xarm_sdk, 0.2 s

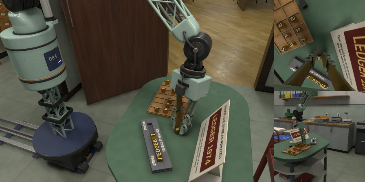R 955 -229 31, -9 -14 -99, 87 -50 0, 26. Camera 1049 -858 647, -33 75 -57, 93 37 -6
arm.set_servo_cartesian([954.8, -229.4, 31.1, -179.8, 9.6, 60.1])
arm.set_gripper_position(125)

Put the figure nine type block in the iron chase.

arm.set_servo_cartesian([954.7, -229.3, 31.6, -179.9, 9.5, 60.1])
